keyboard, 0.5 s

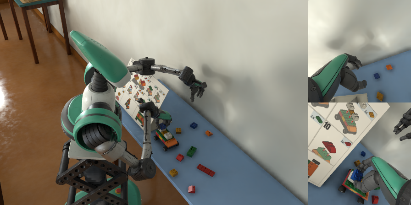R 79 1190 1266, 6 100 -2, 83 -3 56, 27, tips 15 25 124, 23 67 125, 6 66 125, -10 43 56, -22 42 51. L 258 1032 1333, -1 100 0, -66 0 -75, 44, tips 15 -17 124, 24 -76 126, 6 -76 125, -10 -40 66, -21 -39 59. Base. Camera 1285, 2 63 78, 100 -3 0

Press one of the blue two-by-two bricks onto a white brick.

R> a1 f8 x16 thumb 2 17 -7 index -1 -7 -3 middle 0 -9 -4 ring 0 0 1
